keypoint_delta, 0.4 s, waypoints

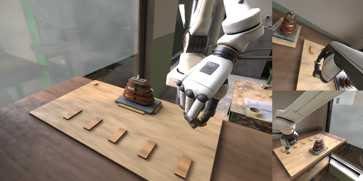R 189 306 373, 0 100 0, -82 0 -57, 0, tips 24 50 155, 26 79 157, 9 63 90, -14 60 80, -31 59 73. Base. Camera 380, 1 47 88, 100 -1 0

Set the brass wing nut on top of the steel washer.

R458446546495501499508501498t501507497i501494497m500500500r500501500l500500500 B500501500
